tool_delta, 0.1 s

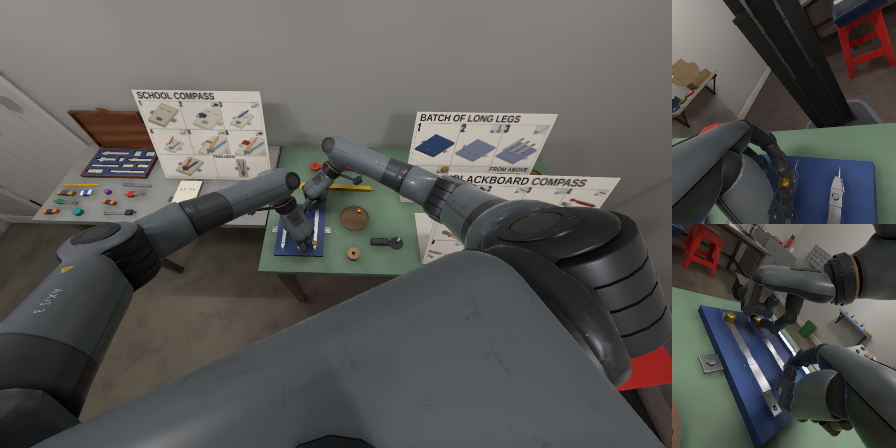R -73 675 440, -12 99 -7, -84 -14 -52, 0, tips 35 77 94, 30 110 121, 6 40 65, -13 38 59. L -116 673 297, 0 100 1, -65 0 76, 2, tips 17 -33 107, 25 -58 109, 6 -45 64, -14 -43 57. Base. Head -24 61. Camera 696, 0 88 48, 100 0 0

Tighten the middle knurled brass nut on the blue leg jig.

R500499502501500500500t500500500i500498500m500499500r500500500 L501498500501501534498t501494498i500506497m500500500r500501500 B500500500
